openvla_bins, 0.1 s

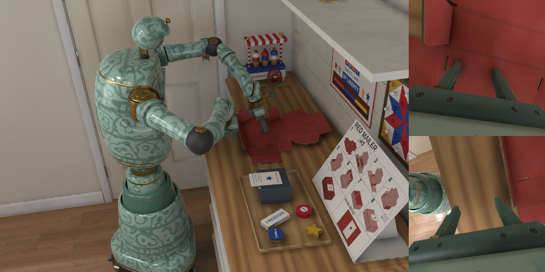R 87 10 1828, 6 57 82, 99 -10 0, 70. L 284 -49 2028, 35 78 52, 8 52 -85, 63. Base. Camera 1072, -8 -84 -53

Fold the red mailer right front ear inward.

138 137 132 128 128 128 162 128 129 128 128 128 128 145 128 128 128
